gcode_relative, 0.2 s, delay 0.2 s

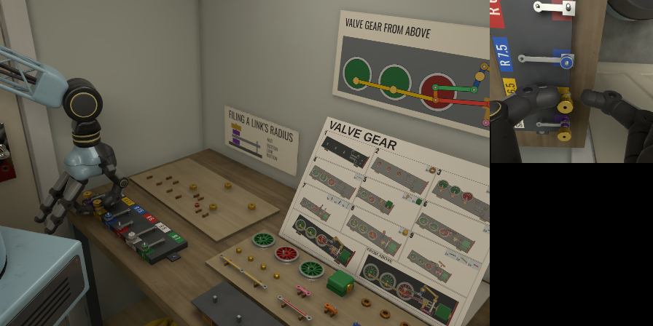R 585 150 37, -1 0 -100, -85 53 0, 25, tips 0 -26 159, 30 125 157, 0 22 160, -30 125 157. Base. Camera -212 -431 612, 87 23 -44, 26 -97 1

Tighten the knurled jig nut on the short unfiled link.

G91 G1 X1.4 Y0.5 Z-0.5 A0.0 B0.0 C17.0 S21.6
